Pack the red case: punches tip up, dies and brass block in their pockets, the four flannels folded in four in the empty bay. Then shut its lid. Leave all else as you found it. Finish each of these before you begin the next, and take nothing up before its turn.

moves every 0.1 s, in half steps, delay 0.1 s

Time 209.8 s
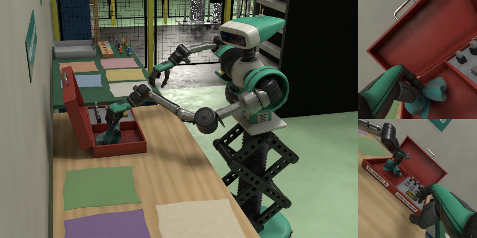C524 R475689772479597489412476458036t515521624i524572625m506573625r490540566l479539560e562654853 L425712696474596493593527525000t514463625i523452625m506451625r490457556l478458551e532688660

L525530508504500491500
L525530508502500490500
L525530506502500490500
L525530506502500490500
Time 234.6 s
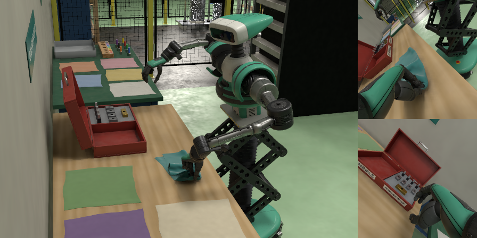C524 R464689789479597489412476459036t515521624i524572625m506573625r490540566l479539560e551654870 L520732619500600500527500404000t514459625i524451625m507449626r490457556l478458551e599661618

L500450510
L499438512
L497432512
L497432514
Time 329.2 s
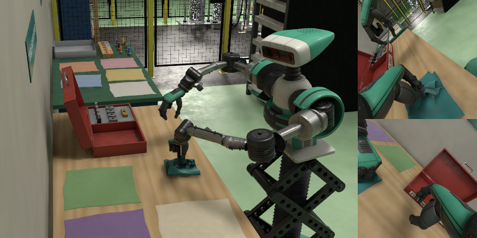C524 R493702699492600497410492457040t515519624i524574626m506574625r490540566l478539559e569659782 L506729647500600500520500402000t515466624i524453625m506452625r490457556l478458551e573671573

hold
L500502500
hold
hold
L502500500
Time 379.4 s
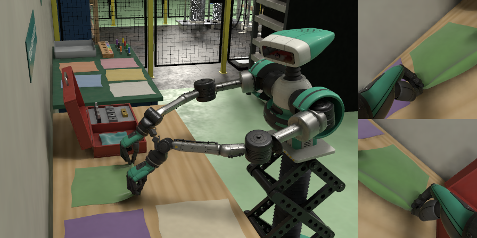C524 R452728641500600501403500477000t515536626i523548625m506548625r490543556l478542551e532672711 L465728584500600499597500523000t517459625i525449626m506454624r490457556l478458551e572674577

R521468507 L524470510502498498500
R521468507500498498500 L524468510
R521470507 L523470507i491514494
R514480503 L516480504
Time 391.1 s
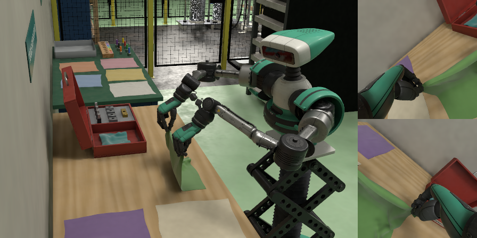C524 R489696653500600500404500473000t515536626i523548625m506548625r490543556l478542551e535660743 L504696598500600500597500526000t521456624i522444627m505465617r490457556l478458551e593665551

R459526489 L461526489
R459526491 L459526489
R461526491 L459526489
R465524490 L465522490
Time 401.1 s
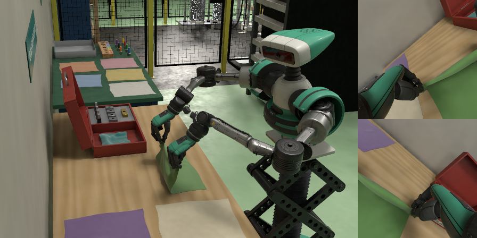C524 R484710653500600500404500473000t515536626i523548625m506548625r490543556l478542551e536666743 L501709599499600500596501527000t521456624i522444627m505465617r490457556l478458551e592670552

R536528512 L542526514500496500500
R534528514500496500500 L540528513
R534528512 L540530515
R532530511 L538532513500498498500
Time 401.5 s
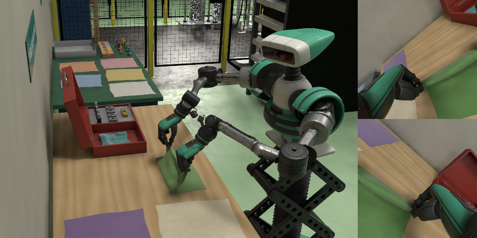C524 R492716656500600500405500470000t515536626i523548625m506548625r490543556l478542551e538668748 L510715602499600500595501530000t521456624i522444627m505465617r490457556l478458551e596673550

R533530510500496498500 L538532513500496498500e513506495
R531532509 L536532512500496500500
R531532509500496500500 L536534512500496500500
R529536509 L534538512
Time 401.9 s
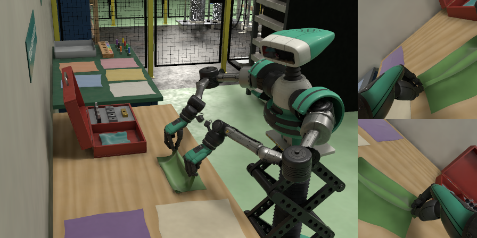C524 R499722658500600500405501468000t515536626i523548625m506548625r490543556l478542551e540670751 L517721604499600500595500532000t521456624i522444627m505465617r490457556l478458551e600675549

R526536510500498500500 L530538511500498498500
R521532507 L525534508
R518528504 L519530504
R512522503 L516524504
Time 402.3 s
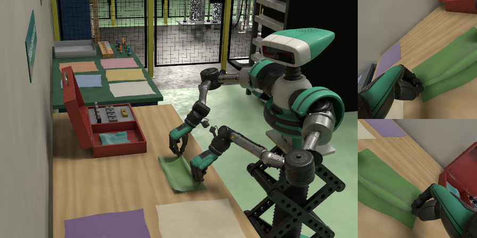C524 R504729660500600500406500467000t515536626i523548625m506548625r490543556l478542551e542672754 L524729607500600500594500533000t521456624i522444627m505465617r490457556l478458551e602678549

R508516502 L510516502
L505508503
hold
hold
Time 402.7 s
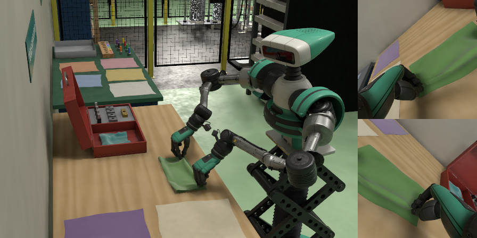C524 R506732660500600500406500467000t515536626i523548625m506548625r490543556l478542551e543674754 L526733607500600500594500533000t521456624i522444627m505465617r490457556l478458551e604679549

hold
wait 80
L498498498
R498500502t503530487i497489495m499491494r500500501l500500501 L498496498t498478489i499518493m500495503r500501501l500500501
R498498502t501511494i500503499m500505498r500499502l501499504 L497496497t496497497i501503498m501482507r500502504l501501504
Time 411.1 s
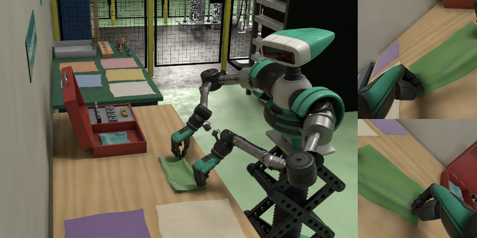C524 R506732660500600500406500467000t515536626i523549625m506548625r490543556l478542551e543674754 L526732607500600500594500533000t521456624i522444627m505465617r490457556l478458551e603679549

R496496501t500492498i501516501m501518500r500498505l501498506 L496496499t494515500i501490498m501472507r500502508l501502507
R496496499t500487500i501519501m501520501r500498508l501498507 L496496499498500502500t495521501i499485499m501471505r500501505l500502504
R496494499t499482500i500519499m501518501 L498496500t497524502i499485499m501479503
Rt499491500i500509499m500507500r500500504l500499503 Lt499511501i499493500m501491501r500500502l500500502
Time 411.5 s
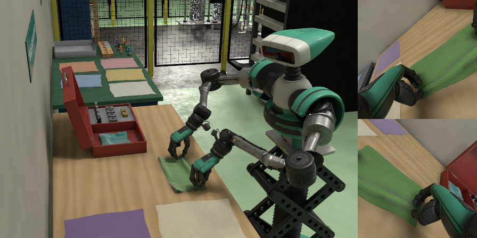C524 R505732660500600500406500467021t515530624i524565626m506566625r490540563l479540558e543673754 L525732607500600500594500533021t516470624i525434626m506435625r490459563l478460557e603679549

Rt500497500i500502499m500501500r500500502 L500498500t500503500i499499500
hold
Lt500498500r500500502l500500501
Rt500501500 Lt500499500l500501501
R502496500t500494500i500506500m500506500 L502490500500502500500t500505500i500495500m500494500r500501501
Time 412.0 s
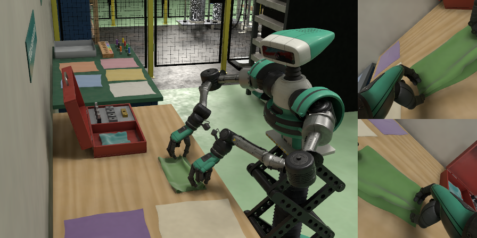C524 R505731660500600500406500467031t515524624i524569625m507569625r490540566l478539560e542673754 L525731607500600499594501533031t515476624i524430626m507430625r490459565l478460559e603679549

R502488500t500489500i500512500m500512500 L506476501502506498500t500506500i500494500
R503476503500500502500t500488500i500512500m500512500 L506462501502514498500
R505466505 L502458500500524500500
R504460511 L496462499500532500500e514472485
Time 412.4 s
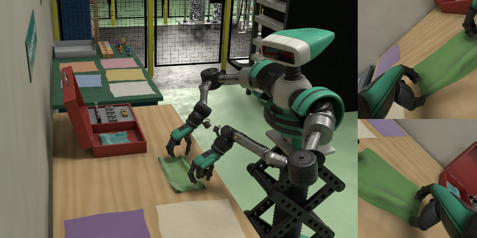C524 R505728661500600500406500467052t515513624i524581625m507581625r490540566l478539560e543672754 L526726607500600500596500527042t515481624i524425626m507425625r490460566l478461560e604677548

R500462516 L494476499500534500500e516476485
R495466523500498500500 L492484498500536500500
R494466527 L492486498502538500500
R495468530500498500500 L492486498502538500500
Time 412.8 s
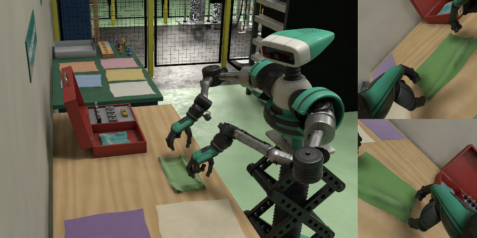C524 R505721664499600500406499466056t515511624i524582625m507582625r490540566l478539560e544669758 L524721607500600500600500502042t515482624i524424626m507424625r490460566l478461560e607673545

R495470530500498500500 L492488498500538500500
R493472531 L490488498500536500500
R490474533500498498500 L488488497500536500500
R490476533 L488490497502536500500
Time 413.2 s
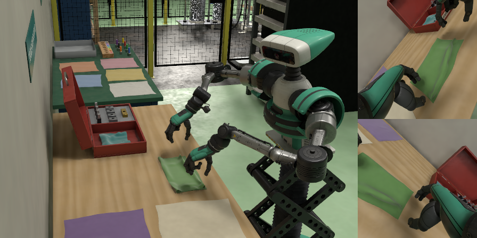C524 R503715671499600500406499465056t515511624i524582625m507582625r490540566l478539560e547666763 L522719606501600500597499476042t515482624i524424626m507424625r490460566l478461560e609671544

R490476533500498500500 L490492498502538502500
R490476535500496502500 L490494498502538502500
R490478537 L490494498500538500500
R490480537499496504500 L490496500500538500500e489494504
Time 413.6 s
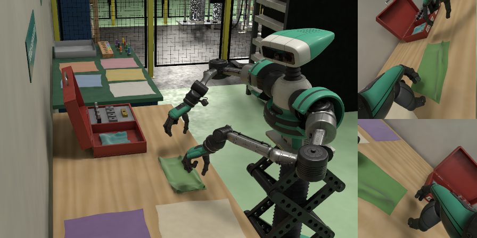C524 R501710678499600499407499463056t515511624i524582625m507582625r490540566l478539560e552664768 L520718606500600500588500452042t515482624i524424626m507424625r490460566l478461560e609670543

R489482539499496504500 L490498500500536500500
R487484538499496504500 L490498500502536502500
R487486538499498504500 L490500500502538502500
R487486538497498503500 L490502500502538500500
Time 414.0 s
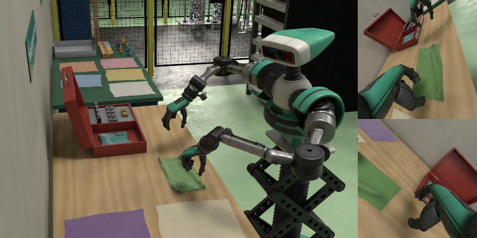C524 R499707685496600499408496461056t515511624i524582625m507582625r490540566l478539560e558661774 L518717606500600501572501431042t515482624i524424626m507424625r490460566l478461560e607670544

R487486538497496503500 L490504500500538500500
R487486538 L489504502500538500500
R487486538499498504500 L490504500500536502500
R488486536499498504500 L490504500502534502500
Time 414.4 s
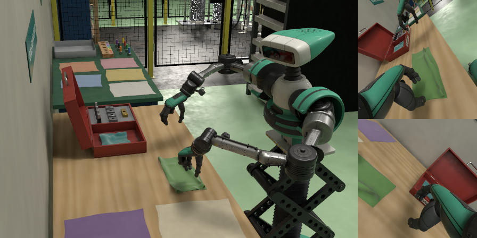C524 R496704693494600497409494459056t515511624i524582625m507582625r490540566l478539560e564660778 L516718606500600501551501414042t515482624i524424626m507424625r490460566l478461560e602672547

R489488530499496504500 L492504500500530500500
R491490523 L494502501500524500500
R494492519 L496500499500518500500
R497494512 L498500500500510500500
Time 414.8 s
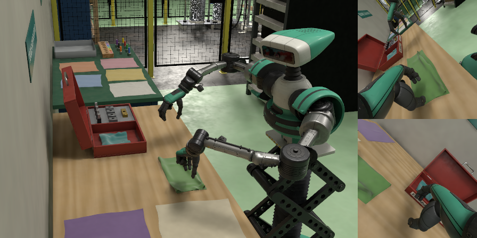C524 R494702698492600496410491457056t515511624i524582625m507582625r490540566l478539560e568659781 L515719606500600501533501406042t515482624i524424626m507424625r490460566l478461560e597673550

L498500500500504500500
hold
hold
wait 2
R500500500 L498522508500502502500e498502502
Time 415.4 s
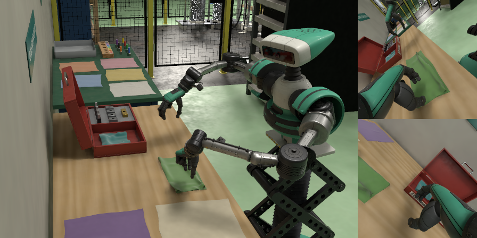C524 R493701699492600496410491457056t515511624i524582625m507582625r490540566l478539560e569658782 L514719606500600502530502405042t515482624i524424626m507424625r490460566l478461560e596674551

L495544513502504502500e494510507
L495558511
L496554507
L499548504
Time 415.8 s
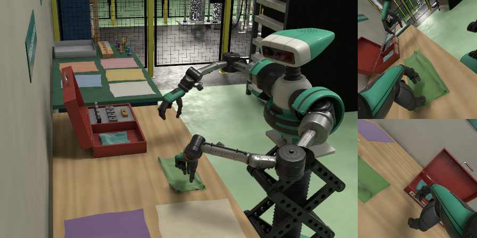C524 R493701699492600496410491457056t515511624i524582625m507582625r490540566l478539560e569658782 L513726608499600502528502404042t515482624i524424626m507424625r490460566l478461560e595676552

L500534502
L500518498
hold
hold
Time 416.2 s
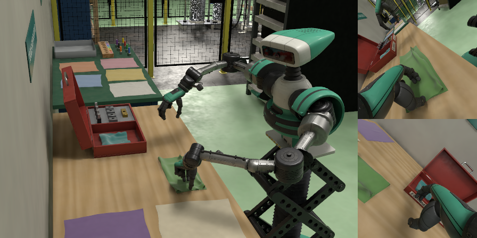C524 R493701699492600496410491457056t515511624i524582625m507582625r490540566l478539560e569658782 L513734608499600502528502404042t515482624i524424626m507424625r490460566l478461560e594679554

L502500500
hold
L500502500
L500504500
L500506500
L502506500
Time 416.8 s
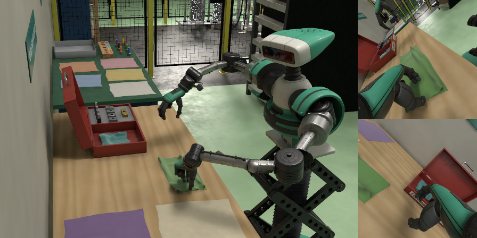C524 R493701699492600496410491457056t515511624i524582625m507582625r490540566l478539560e569658782 L513734608499600502528502404042t515482624i524424626m507424625r490460566l478461560e595679554

L502508500
Lt500501500
hold
hold
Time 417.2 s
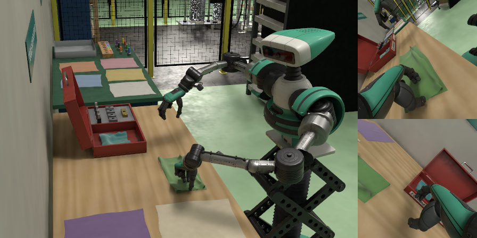C524 R493701700492600496410491457056t515511624i524582625m507582625r490540566l478539560e569658782 L513734608499600502528502404043t515482624i524424626m507424625r490460566l478461560e595679554

Lt500496501i500506500m500505500
hold
Lt500496500i500506500m500505500
L500508500t500494500i500506500m500505500
Li500506500m500505500
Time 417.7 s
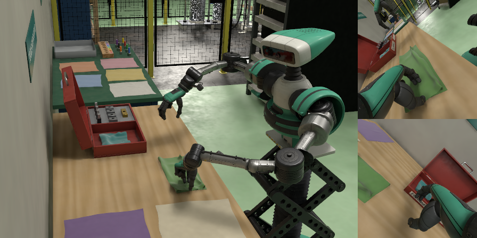C524 R493701699492600496410491457056t515511624i524582625m507582625r490540566l478539560e569658782 L513734608499600502528502404035t515480625i524431626m507430625r490460566l478461560e595679554

L500506502t500495500i500506500m500505500
Lt500494500i500506500m500506500
Lt500493500i500506500m500506500
Li500506500m500506500
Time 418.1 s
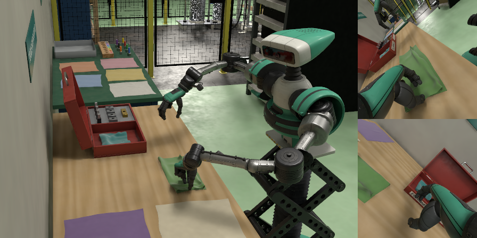C524 R493701699492600496410491457056t515511624i524582625m507582625r490540566l478539560e569658782 L513734608499600502528502404024t514476625i524438626m507436626r490460566l478461560e594679554

Lt501493500i500506500m500506500
Lt501493500i500507500m500506500
Lt501492499i500507499m500506499
Lt501491499i500507499m500506499
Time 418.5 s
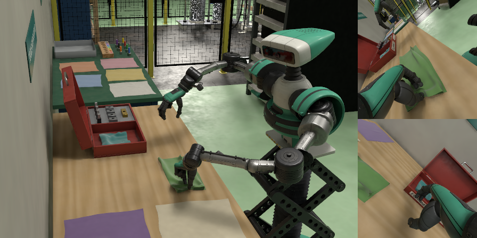C524 R493701699492600496410491457056t515511624i524582625m507582625r490540566l478539560e569658782 L513734608499600502528502404012t515471625i524446626m507443626r490460566l478461560e594679554

Lt500492499i500506499m500506500
L502506500t500497499i500505499
Lm500505500
Lt501491498i498504499m499504498
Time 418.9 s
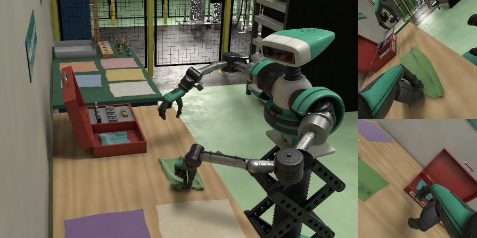C524 R493701700492600496410491458056t515511624i524582625m507582625r490540566l478539560e569658782 L513734609499600502528502404002t514467625i524452625m507450626r490460566l478461560e595679554

L500508498t503477493i496509497m499509495r500499498l501499498
Lt505465485i495514493m498513491r500500497
Lt505464482i494517492m498516490l501499497
L502508498t506465482r500500497
Li495518491r500500497l500500498
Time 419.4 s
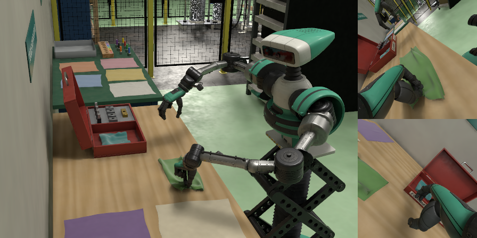C524 R493701700492600496410491458056t515511624i524582625m507582625r490540566l478539560e569658782 L513734609499600502528503404000t514463624i523451625m506451625r490460563l479460557e594679554

Lt506466483r500500497l500500498
Lm499516490r500500497l500500498
Ll500499498
Lr500499497l500499498
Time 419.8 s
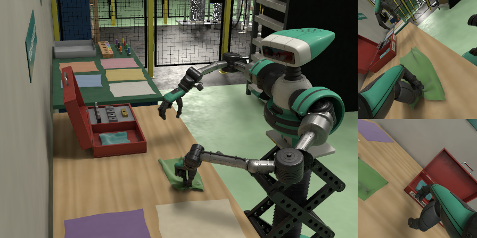C524 R493701700492600496410491457056t515511624i524582625m507582625r490540566l478539560e569658782 L513734609499600502528503404000t513461623i523453625m506450625r490460560l479460554e595679554

Ll500499498
Ll500499498
Lr499499499l500499498
Lr499499499
hold
Lr500499499
hold
Lr500499499
L500506498
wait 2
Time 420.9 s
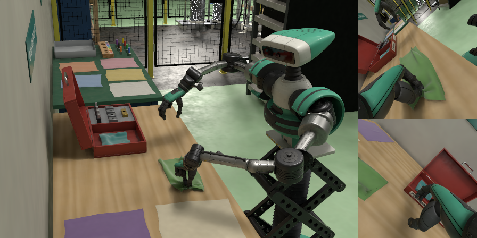C524 R493701700492600496410491457056t515511624i524582625m507582625r490540566l478539560e569658782 L513734609499600502528503404000t513461623i523453625m506451625r490457556l478458551e595679554

hold
L500496500
L500492500
L500482502
L499472506498500498500
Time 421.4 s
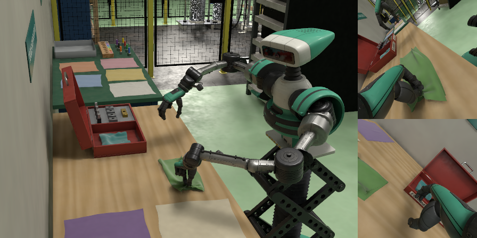C524 R493701699492600496410491457056t515511624i524582625m507582625r490540566l478539560e569658782 L513733609499600502528502404000t513460623i523454624m505451625r490457556l478458551e594679554

L498464510
L497466512
L496470516498502500500
L496470518
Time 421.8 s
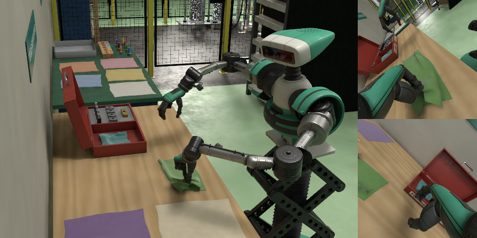C524 R493701699492600496410491457056t515511624i524582625m507582625r490540566l478539560e569658782 L513727610500600501528501404000t513460623i523454624m505451625r490457556l478458551e593677554

L496476516498504500500
L498482510
L499490506
hold
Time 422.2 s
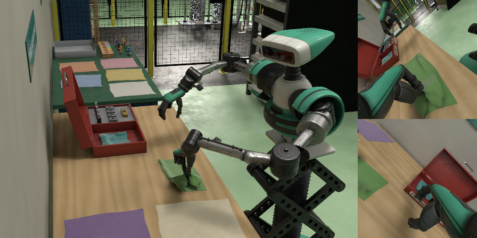C524 R493701699492600496410491457056t515511624i524582625m507582625r490540566l478539560e569658782 L512722613500600500527500404000t513460623i523454624m505451625r490457556l478458551e591675555

hold
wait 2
L501506494
L503514488502498500500
L504522482
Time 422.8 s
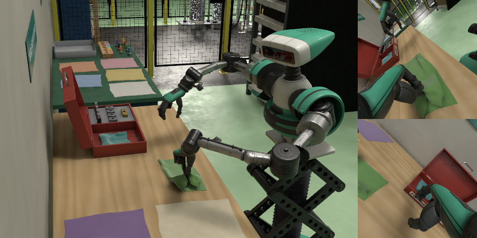C524 R493701699492600496410491457056t515511624i524582625m507582625r490540566l478539560e569658782 L512723613500600500526500404000t513460623i523454624m505451625r490457556l478458551e591675555

L507528479502498500500
L507534477502498502500
L504534481
L503530486
